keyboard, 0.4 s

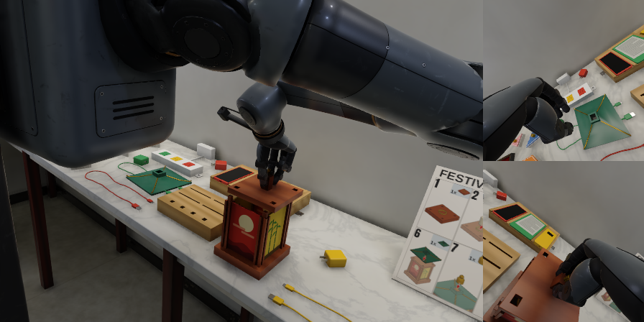R 98 323 734, -1 100 3, 62 -2 79, 14, tips 16 25 124, 24 56 125, 6 56 125, -13 42 57. L -287 294 1065, -1 100 0, -54 -1 -84, 18, tips 16 -30 123, 25 -64 125, 6 -64 125, -13 -40 66. Base. Camera 537, 4 36 93, 99 -10 0

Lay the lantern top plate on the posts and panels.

R> a10 f8 w1 i1 x14 L> x1
